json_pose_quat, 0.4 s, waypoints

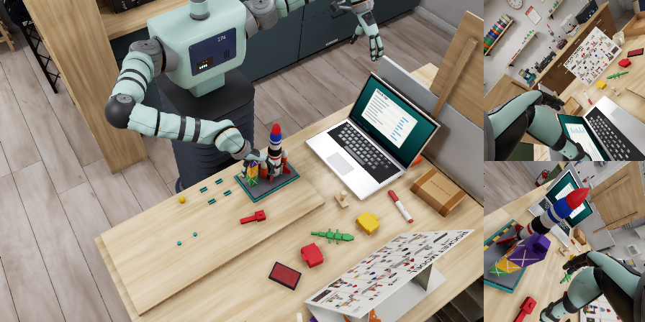R 497 -110 200, 17 -12 -98, 39 92 -4, 72, tips 12 -3 105, 18 81 106, 3 81 105. L 437 340 440, 0 0 -100, -100 0 0, 81, tips 13 10 103, 18 -89 104, 3 -90 105. Base. Camera 1097 -550 1254, -51 32 -80, 56 83 -2
{"right": {"position": [0.497, -0.110, 0.200], "rotation": [0.098, 0.197, 0.975, -0.041], "gripper": 0.072, "thumb": [0.012, -0.003, 0.105], "index": [0.018, 0.081, 0.106], "middle": [0.003, 0.081, 0.105]}, "left": {"position": [0.437, 0.340, 0.440], "rotation": [0.001, 0.707, -0.707, -0.001], "gripper": 0.081, "thumb": [0.013, 0.010, 0.103], "index": [0.018, -0.089, 0.104], "middle": [0.003, -0.090, 0.105]}, "base": [0.000, 0.000, 0.000]}

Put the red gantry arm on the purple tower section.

{"right": {"position": [0.517, -0.120, 0.170], "rotation": [0.147, -0.049, 0.987, -0.029], "gripper": 0.073, "thumb": [0.012, -0.004, 0.105], "middle": [0.003, 0.082, 0.105]}, "left": {"rotation": [0.000, 0.707, -0.707, -0.002]}}
